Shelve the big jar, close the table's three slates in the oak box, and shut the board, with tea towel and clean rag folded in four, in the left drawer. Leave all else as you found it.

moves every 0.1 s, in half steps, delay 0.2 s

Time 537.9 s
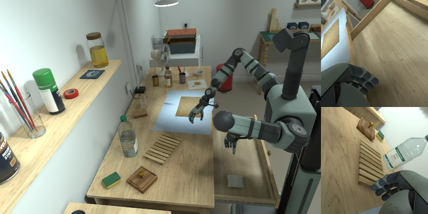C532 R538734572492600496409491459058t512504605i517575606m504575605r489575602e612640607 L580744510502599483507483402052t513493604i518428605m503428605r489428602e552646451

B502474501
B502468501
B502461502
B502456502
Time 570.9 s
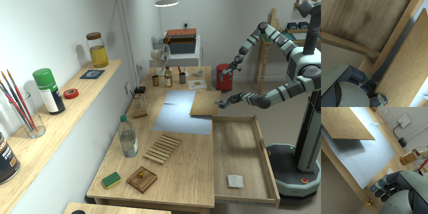C532 R619737708502600500400502510051t512508604i518571606m503571605r490572602e691636721 L585748642407486535515401499000t514466603i518456604m502458604r490459601e640700562

L505484494500498509500
L504492495500498504500
L502496496
hold
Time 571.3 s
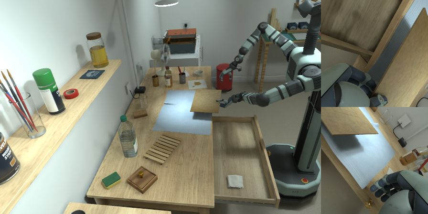C532 R619737708502600500400502510051t512508604i518571606m503571605r490572602e691636721 L586744640408479533522402501000t514466603i518456604m502458604r490459601e639697563

hold
L509498486
L517500473
L525502457499498502500
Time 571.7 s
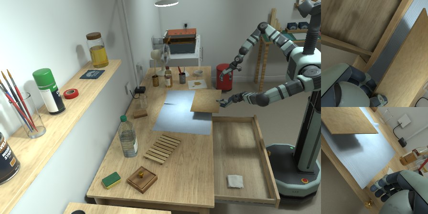C532 R619737708502600500400502510051t512508604i518571606m503571605r490572602e691636721 L586744640408479533522403501000t514466603i518456604m502458604r490459601e639697562

L531504444499496502500
L535504441499496502500
L535504441497496501500
L535504441t502469481i499518490m502510495
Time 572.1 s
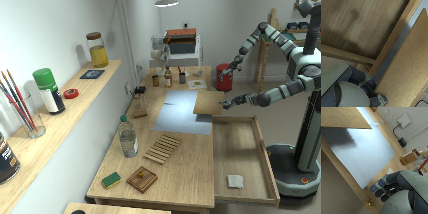C532 R619737708502600500400502510051t512508604i518571606m503571605r490572602e691636721 L591745630407479531523403502000t514466603i518456604m502458604r490459601e638693556

L537504442499498502500
L535504441499496502500
L534506443498496499500
L534508443498496499500
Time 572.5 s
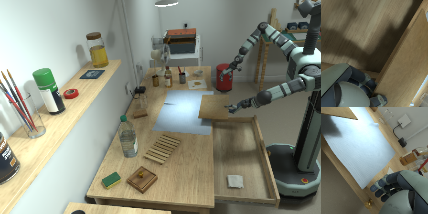C532 R619737708502600500400502510051t512508604i518571606m503571605r490572602e691636721 L599746618407479530523403504000t514466603i516456604m502458604r490460601e636685553

L534508443498496499500
L534508443497496496500
L535510441497496496500e498466517
L535510441497496496500e496470527
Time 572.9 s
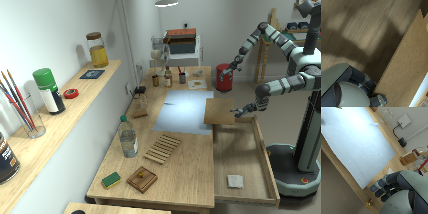C532 R619737708502600500400502510051t512508604i518571606m503571605r490572602e691636721 L606748606406482528521402507000t514466603i516456604m502458604r490460601e634677557

L533510440497496496500t502469481i500519489m502510494r499499501e498478537
L533510440497496496500e502484543
L531512444497496496500t501469481r500503499e500492538
L525524452495498491500i499517490m499509495r501504498
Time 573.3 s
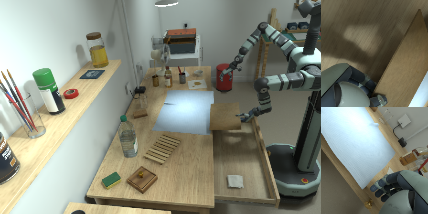C532 R619737708502600500400502510051t512508604i518571606m503571605r490572602e690636721 L613751593404485526518402509000t514466603i517456603m504457604r490459601e634670566

L518538462494500486500
L509550473495500482500
L497556483495500482500
L483554494497500488500
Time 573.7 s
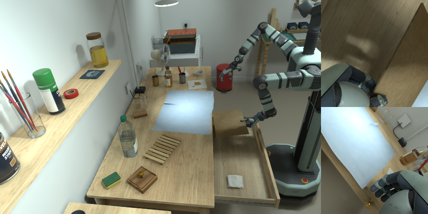C532 R619737708502600500400502510051t512508604i518571606m503571605r490572602e690636721 L617758584403495525509401513000t514467603i518456603m506457604r490460601e634673563

L471550501499500493500
L457542506
L450532507
L456522508499500502500
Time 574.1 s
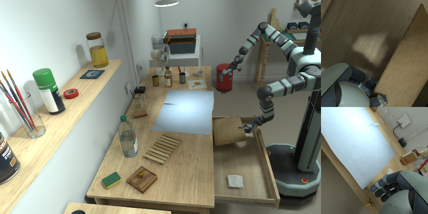C532 R619737708502600500400502510051t512508604i518571606m503571605r490572602e690636721 L612770583403504525500401515000t514467603i518456603m506457604r490460601e637683546

L471514506
L486506502
L497500501
hold
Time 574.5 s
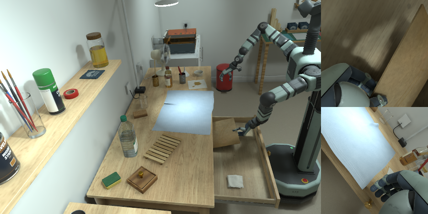C532 R619737708502600500400502510051t512508604i518571606m503571605r490572602e690636721 L604775584403503525501401516000t514467603i518456603m506457604r490460601e638687543

hold
hold
hold
hold
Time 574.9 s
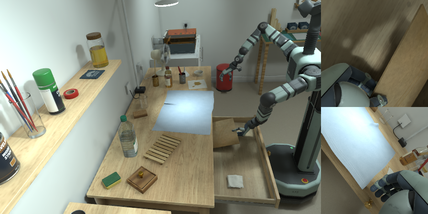C532 R619737708502600500400502510051t512508604i518571606m503571605r490572602e690636721 L603775585403503525501401516000t514467603i518456603m506457604r490460601e638687543

L502498501501500503500
hold
hold
hold
L494500499
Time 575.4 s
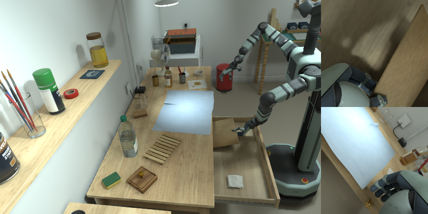C532 R619737708502600500400502510051t512508604i518571606m503571605r490572602e690636721 L603775585403503525501401516000t514467603i518456603m506457604r490460601e638687544

L486500502
L476500504
L471502506
L467504504501500503500t502469481i498517491m499510494
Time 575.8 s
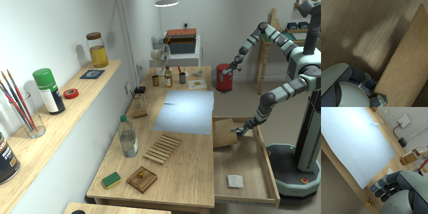C532 R619737708502600500400502510051t512508604i518571606m503571605r490572602e690636721 L600775585403503525501401516000t514467603i518456603m506457604r490460601e638688543

L467504504
L466502506
L468502507
L476506504501500498500
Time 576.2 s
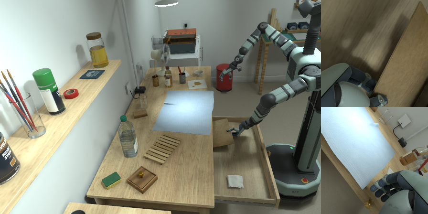C532 R619737708502600500400502510051t512508604i518571606m503571605r490572602e690636721 L592776587403502525502401515000t514467603i518457603m507457604r490460601e639689543

L488508503500500496500
L496504500
hold
L503498499500500500500
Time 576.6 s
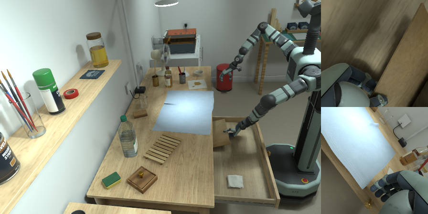C532 R619737708502600500400502510051t512508604i518571606m503571605r490572602e690636721 L589778588403504525500401516000t514467603i518456603m507457604r490460601e639691543

hold
Lm497511493
L501498498500500500500t500476488i498513494m497509495
L501498498502500496500t500491497i499504498m499503499r500501500
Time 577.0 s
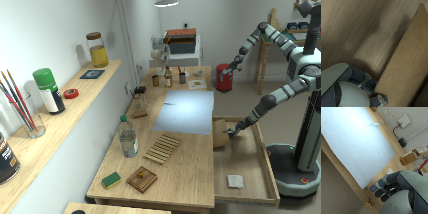C532 R619737708502600500400502510051t512508604i518571606m503571605r490572602e690636721 L589778588403504525500401516000t514467603i518456603m507457604r490460601e639691543

L501498498503500495500t500501500i499500500m501499500r500499500
L503498499505500494500i498499500m503498501
L502500501510500494500t500500499m502498500r500498500
L500500500511500492500t500500499i500499499m501498500r500498500
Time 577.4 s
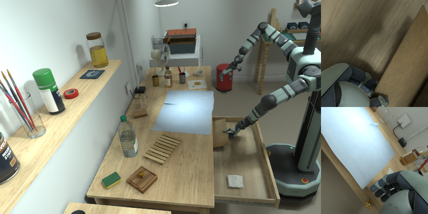C532 R619737708502600500400502510051t512508604i518571606m503571605r490572602e690636721 L589778588403508525496401514001t515469604i518455604m506456604r490459601e639690542

L501502498508498488500t499502500i500496500m501495500r500495500
L501502498502498481500t499503500i500495500m501494500r500495500
L503504499499500475500m500496500r500495500
L500504500498500472500i500500501r500497500
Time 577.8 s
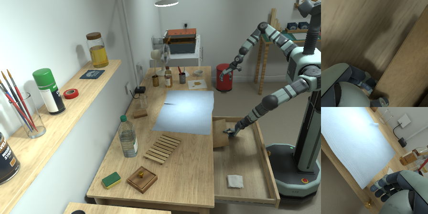C532 R619737708502600500400502510051t512508604i518571606m503571605r490572602e690636721 L589779588404516525486401508006t514470603i518452604m508452604r490454601e640689539

L500506500497498470500i500502500
L500504500496498467500
L500504500496498467500r500501500
L500504500493498468500i500502499r500502500
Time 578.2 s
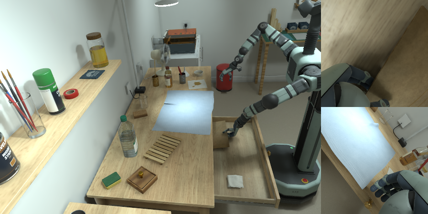C532 R619737708502600500400502510051t512508604i518571606m503571605r490572602e690636721 L589781588410538523464407511009t514472603i519451604m507450604r490451602e639686540

L500502500492500470500t500502501i499498500m500497501r500498500
L498500499492500470500t500503501i499496501m498496501r500493500
L498500499492500470500t499503501i499494501
L500498500495500482500i499495501r499494500
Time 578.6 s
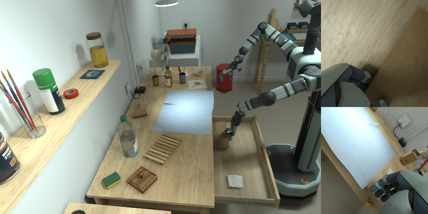C532 R619737708502600500400502510051t512508604i518571606m503571605r490572602e690636721 L588783588422559520443419515012t513474604i518450604m507448605r490449602e637684546

Li499496501m498499500r499498500
Lr499500500
L504498497500500500500r500501500
L501500498499500497500t500502500i500498500m499498500r500499500
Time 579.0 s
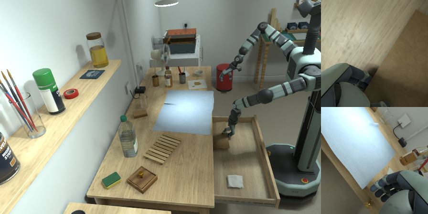C532 R619737708502600500400502510051t512508604i518571606m503571605r490572602e691636721 L588783588427565519437424517018t513475604i517444606m504446605r489444602e636684549

L501500498497500488500t500504500i500496499m499496500r500497500
L501498498494500475500t500502500i500499499m499498500r500499500
L500496500492500470500t500504500i500497499m500496500r500497500
L500496500491500469500t500502500i501499500m500498500
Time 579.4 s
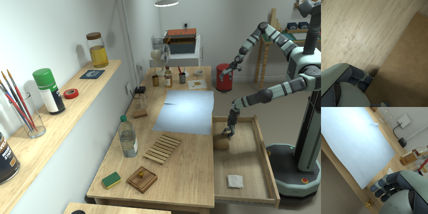C532 R619737708502600500400502510051t512508604i518571606m503571605r490572602e691636721 L589783587433572517430431518024t513478604i517440605m503443605r489442602e636684554

L503496499491500467500t500506500i501495500m500495500r500495500
L505496498493500468500t500502500i501498500m500498500r500498500
L506496496493498472500t500505500i500496500m500495500r500495500e525544601
L504494497493498477500t500507500i500495500m500493500r501493500
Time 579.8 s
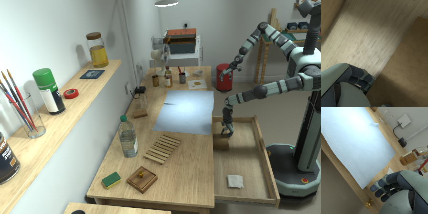C532 R619737708502600500400502510051t512508604i518571606m503571605r490572602e691636721 L589784587453588512415452522031t512482604i518437605m503439605r489438602e637688571

L503488504496500480500t500504500i500499500m500497500r501496500
L507488503497500483500t500505500i500497500m500495499r500496500
L514494494496500485500t500506500i500495500m500494500r500495500
L515498492496500489500t500508500i500493500m500493500r500493500
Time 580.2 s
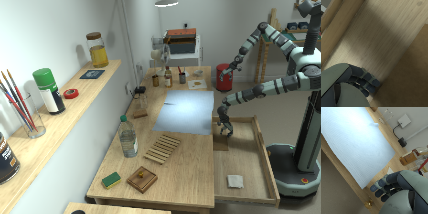C532 R619737708502600500400502510051t512508604i518571606m503571605r490572602e691636721 L590783588467594509409466523040t512487604i518434605m503434605r490433602e642696583

L516498494497500492500t500506500r500495500
L516496494
L516496494500500496500
L513496495501500498500
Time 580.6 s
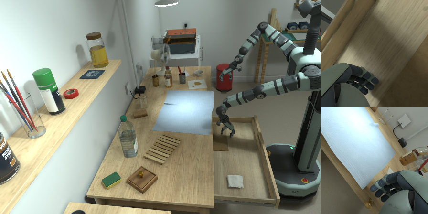C532 R619737708502600500400502510051t512508604i518571606m503571605r490572602e691636721 L593783587474596506407473524054t512494604i518427605m503428605r490427602e642696583

L513498495
L513496495
L516494494e498496499
L515494496
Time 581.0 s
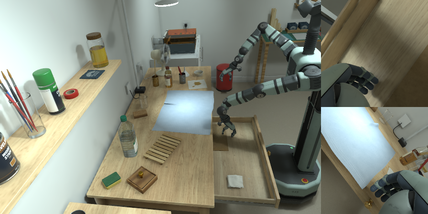C532 R619737708502600500400502510051t512508604i518571606m503571605r490572602e691636721 L595782587475596507407474524054t512494604i518427605m503427605r490427602e641694583

L511496496
hold
hold
hold
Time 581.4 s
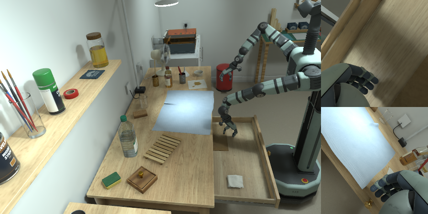C532 R619737708502600500400502510051t512508604i518571606m503571605r490572602e691636721 L596782586475596507407474524054t512494604i518427605m503427605r490427602e641693583

L505498498
L505496498i500501500
L509482495502498505500
L515468492502498510500t500499500m500501500r500501500e473444449
L516458494503502512500
L514456498505504513500i500501500
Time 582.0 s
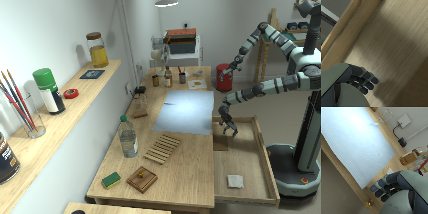C532 R619737708502600500400502510051t512508604i518571606m503571605r490572602e691636721 L597780586472596507407471523054t512494604i518428605m503427605r490427602e637687577

R501498498 L510468498505508509500
R498500499 L507480499503514504500t500498500
R496502500500502500500 L504484497503522504500t500499500
R496502500 L502482496505530504500
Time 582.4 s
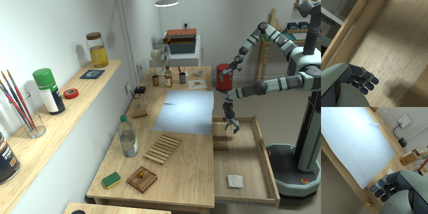C532 R619737708502600500400502510051t512508604i518571606m503571605r490572602e690637721 L599772585465593511411463527052t512494604i518428605m503428605r490428602e634677564

R496500498 L501478494506532505500
R495500496 L501478494506532505500
R495502496499502502500 L502478492504530506500
R496502498 L498480495504530506500
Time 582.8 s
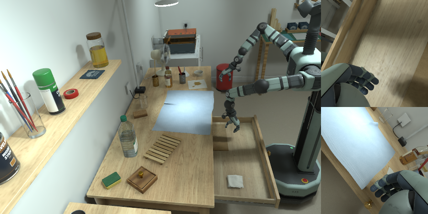C532 R618737708502600500401502511051t512508604i518571606m503571605r490572602e689637721 L598768585465591522420459544052t512493604i518429605m503428605r490428602e634672559

R496502500502502501500 L498480495502532505500
R496502500 L498480495502532505500
R496500498500502500500 L496480494504532506500
R495500497 L495482493504532506500
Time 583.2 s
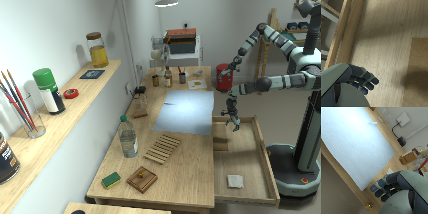C532 R617738708501600500401501512051t512508604i518571606m503571605r490572602e687638720 L598764585468589532434455561052t512493604i518429605m503428605r490428602e634666556

R495502497 L495482496502532505500
R496502498 L494482495501530507500
R496502498501502503500 L494482495501530507500
R496502498 L494482495501532507500
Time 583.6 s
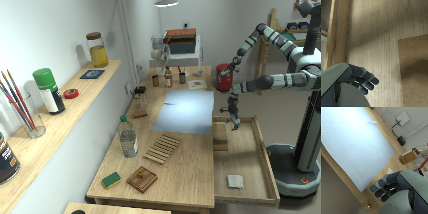C532 R615739708501600500401501513051t512508604i518571606m503571605r490572602e686638719 L596760584473587541453451573052t512493604i518429605m503428605r490428602e635662553

R496502498500502500500 L494484495499532506500
R494500499 L494484495499530506500
R495502497500502500500 L494486495499530506500
R496502498 L492484494499532506500
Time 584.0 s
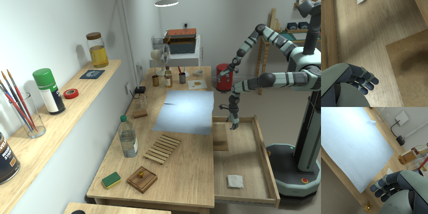C532 R614740708501600500401501514051t512508604i518571606m503571605r490572602e685639719 L595756583479586546474449582052t512493604i518429605m503428605r490428602e635658551

R496500498 L491484496499532506500
R496500498 L491486496498530508500
R496502500500502500500 L491488496498530508500
R496502500 L489486495498532508500
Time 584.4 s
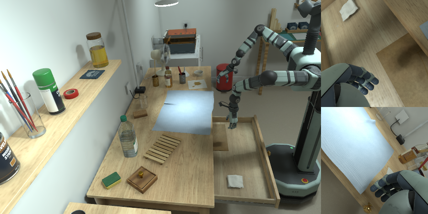C532 R612740708501600500401501515051t512508604i518571606m503571605r490572602e684640718 L593753583486586550497449586052t512493604i518429605m503428605r490428602e636654549

R496502498499502502500 L489486495498532508500
R495502497 L491488496497530507500
R496502500502502501500 L490490497497530507500
R496502500 L488490497497532507500
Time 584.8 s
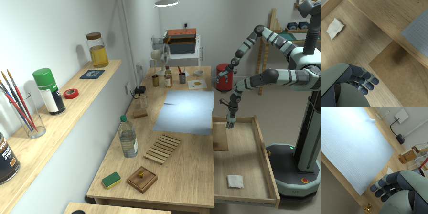C532 R611741708500600500401500516051t512508604i518571606m503571605r490572602e682641718 L590751582493586551520451585052t512493604i518429605m503428605r490428602e637651548

R496502498500502500500 L489488495497532507500
R495502496 L488488497497530507500
R495500497 L488490497496530509500
R496500500 L488490497494530508500
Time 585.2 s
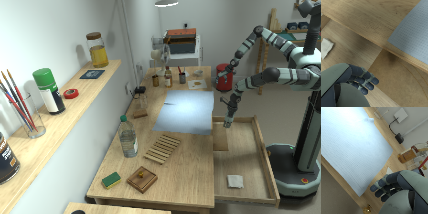C532 R610742708500600500402500518051t512508604i518571606m503571605r490572602e681641717 L588748581500587549542456579052t512493604i518429605m503428605r490428602e638649547

R496500500499502502500 L488492497494530508500
R496502498 L488492497494530508500
R496502498502502501500 L488492497494530508500
R496502498 L488494497494530508500
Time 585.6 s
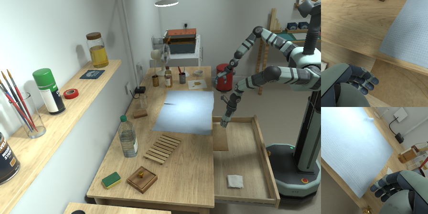C532 R608743708500600500402500518051t512508604i518571606m503571605r490572602e680642716 L585747581506589544562462569052t512493604i518429605m503428605r490428602e639647547

R496502498 L488494497494530508500
R496502500500502500500 L488494497493530510500
R494502499 L487494498493530510500
R496502498 L488496497491530509500
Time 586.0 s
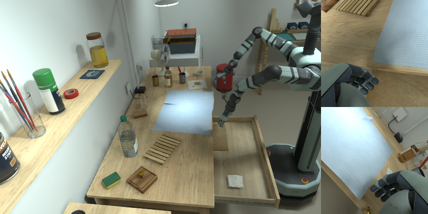C532 R607744708500600501402500519051t512508604i518571606m503571605r490572602e678643715 L582746580510592538578470554052t512493604i518429605m503428605r490428602e639646547

R496502498499502502500 L488496497491530509500
R496500500 L488496497491530509500
R496500500 L487496498491528509500
R496502498 L487496498491528509500
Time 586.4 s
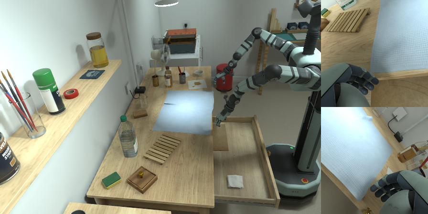C532 R605744708499600500402499521051t512508604i518571606m503571605r490572602e677644715 L579745579511595529591478536052t512493604i518429605m503428605r490428602e640645547

R495502497500502500500 L487498498491530509500
R494502499 L488498497489530508500
R496502500 L490500497489528508500
R496502498502502501500 L490500497489528510500
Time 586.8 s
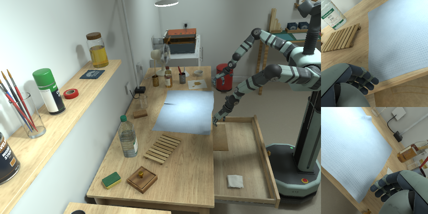C532 R604745708499600500402499521051t512508604i518571606m503571605r490572602e676645714 L576745579510598520598487516052t512493604i518429605m503428605r490428602e639645548

R496502498 L490500497489528510500
R496500498 L488500497489528510500
R496500500499502502500 L490502497489528510500
R496502500 L490502497489526508500
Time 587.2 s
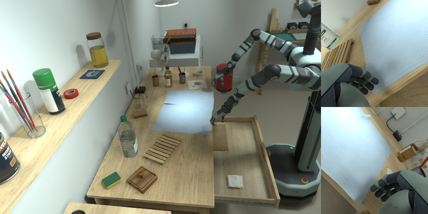C532 R602746708499600501403499522051t512508604i518571606m503571605r490572602e675645713 L573745578506599509600494496052t512493604i518429605m503428605r490428602e639645549

R497502501 L492502498490522506500
L496502498493516505500
hold
hold
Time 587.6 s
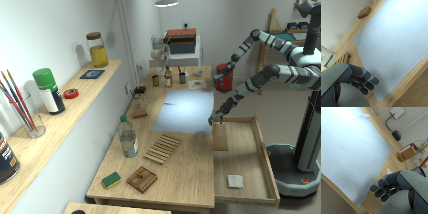C532 R601746708498600500403498523051t512508604i518571606m503571605r490572602e674646713 L570746578501600501598499478052t512493604i518429605m503428605r490428602e639646550

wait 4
R502498501
hold
hold
hold
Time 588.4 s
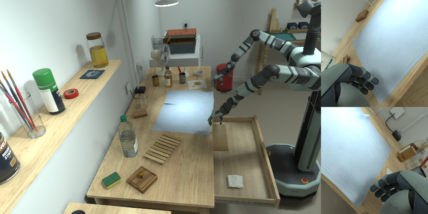C532 R601746708498600500403498523051t512508604i518571606m503571605r490572602e674646713 L570746577500600500597500477052t512493604i518429605m503428605r490428602e639646550

B502500500
B509500500
L500500500 B517500500
B526500500
R496504500 B533500500
